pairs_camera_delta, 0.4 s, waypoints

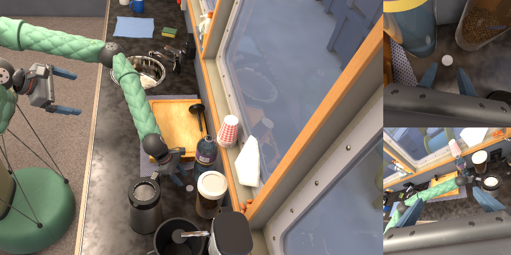R -342 -98 937, 65 15 75, 24 90 -38, 110. L -40 214 1349, 51 71 49, -30 68 -67, 44. Camera 1199, 7 -68 -73

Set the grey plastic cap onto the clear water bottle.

R: position x=+0 y=+0 z=+0 rotation rx=+0.0 ry=+0.0 rz=+0.0 | L: position x=+12 y=+16 z=+11
